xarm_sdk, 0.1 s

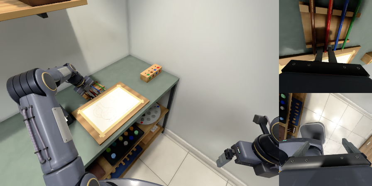R 241 -270 165, 0 0 -100, 0 -100 0, 110. L 572 422 23, 24 -32 -91, 82 -43 37, 16. Base. Camera 52 17 627, 69 14 -71, 20 -98 0
right.set_servo_cartesian([240.7, -270.2, 165.5, 180.0, 0.1, 0.0])
right.set_gripper_position(850)
left.set_servo_cartesian([571.8, 422.5, 23.4, 157.8, 9.3, 58.6])
left.set_gripper_position(127)
base.move(0.0, 0.0, 0.0)

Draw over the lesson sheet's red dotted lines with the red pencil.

left.set_servo_cartesian([571.7, 422.6, 24.4, 157.8, 9.3, 58.6])
left.set_gripper_position(4)
base.move(0.0, 0.1, 0.0)
